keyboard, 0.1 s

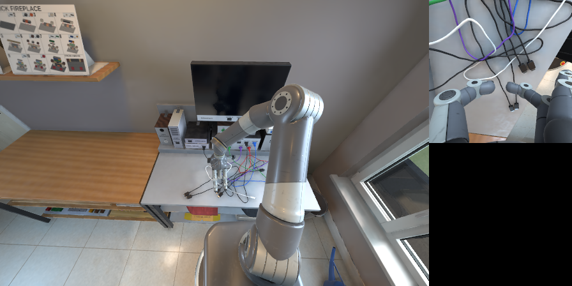R 16 805 484, -6 100 -1, 16 -1 -99, 20, tips 0 -23 158, 30 119 162, 0 21 160, -30 125 157. Base. Camera 920, 0 74 68, 100 0 0

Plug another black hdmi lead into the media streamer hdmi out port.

> d8 f3 s12 q7
